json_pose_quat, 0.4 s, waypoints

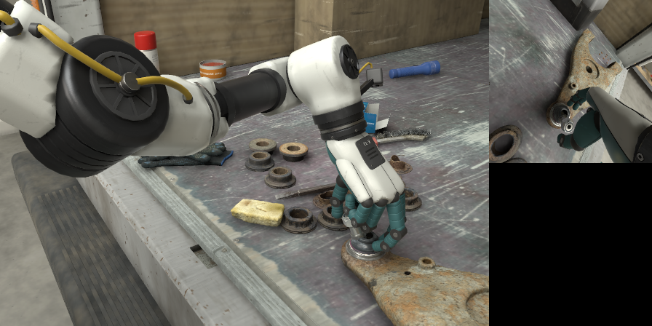R 404 -614 73, 11 18 -98, -52 -83 -21, 59, tips 15 10 125, 24 84 125, 6 85 125, -10 40 66, -22 39 59. Camera -164 -592 449, 87 21 -45, 23 -97 -3
{"arm": {"position": [0.404, -0.614, 0.073], "rotation": [0.103, -0.955, 0.277, -0.027], "gripper": 0.059, "thumb": [0.015, 0.010, 0.125], "index": [0.024, 0.084, 0.125], "middle": [0.006, 0.085, 0.125], "ring": [-0.010, 0.040, 0.066], "little": [-0.022, 0.039, 0.059]}}

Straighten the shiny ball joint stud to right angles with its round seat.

{"arm": {"position": [0.403, -0.611, 0.049], "rotation": [0.101, -0.956, 0.276, -0.028], "gripper": 0.049, "thumb": [0.015, 0.016, 0.125], "index": [0.024, 0.082, 0.125], "middle": [0.006, 0.079, 0.125], "little": [-0.021, 0.039, 0.059]}}
